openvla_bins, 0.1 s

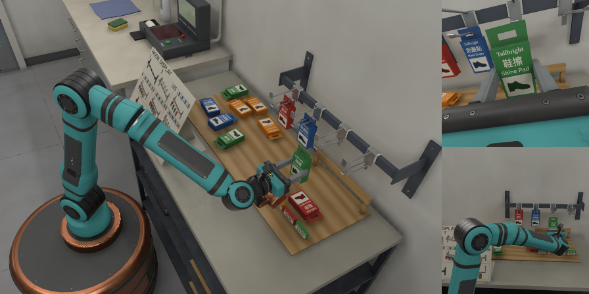R 243 62 1168, 86 -37 35, 51 57 -65, 56. Base. Camera 1031, 3 -73 -69

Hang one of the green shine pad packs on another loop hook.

129 128 127 128 128 128 112 128 128 128
